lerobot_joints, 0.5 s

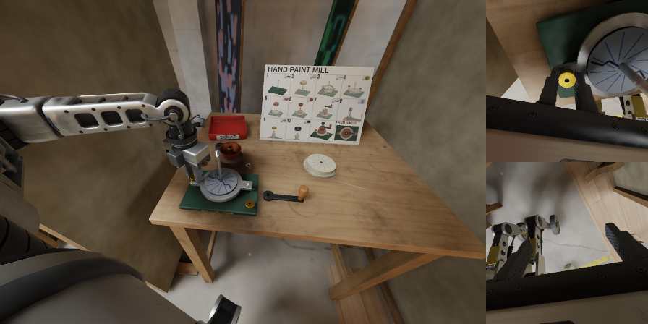R joints 17 130 -23 131 120 -66 20, 269 -380 155, 0 0 -100, 0 -100 0, 110. L joints 87 75 -90 124 -92 88 43, 349 300 64, 0 0 -100, -11 -99 0, 23. Torso joints 374. Base. Head 25 42. Camera 116 35 413, 67 31 -67, 42 -91 0
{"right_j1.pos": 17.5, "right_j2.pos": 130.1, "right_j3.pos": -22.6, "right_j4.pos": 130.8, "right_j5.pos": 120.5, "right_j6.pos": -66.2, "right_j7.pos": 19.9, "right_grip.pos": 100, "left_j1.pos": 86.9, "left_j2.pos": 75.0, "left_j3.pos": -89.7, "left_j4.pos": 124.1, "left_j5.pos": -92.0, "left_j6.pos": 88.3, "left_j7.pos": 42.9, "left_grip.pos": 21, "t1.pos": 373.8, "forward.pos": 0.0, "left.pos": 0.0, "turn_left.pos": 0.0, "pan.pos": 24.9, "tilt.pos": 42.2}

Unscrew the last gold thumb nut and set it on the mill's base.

{"right_j1.pos": 17.6, "right_j2.pos": 130.1, "right_j3.pos": -22.5, "right_j4.pos": 130.7, "right_j5.pos": 120.5, "right_j6.pos": -66.4, "right_j7.pos": 19.9, "right_grip.pos": 100, "left_j1.pos": 86.2, "left_j2.pos": 75.2, "left_j3.pos": -88.8, "left_j4.pos": 124.3, "left_j5.pos": -92.1, "left_j6.pos": 88.4, "left_j7.pos": 111.6, "left_grip.pos": 10, "t1.pos": 373.5, "forward.pos": 0.0, "left.pos": 0.0, "turn_left.pos": 0.0, "pan.pos": 24.9, "tilt.pos": 42.2}
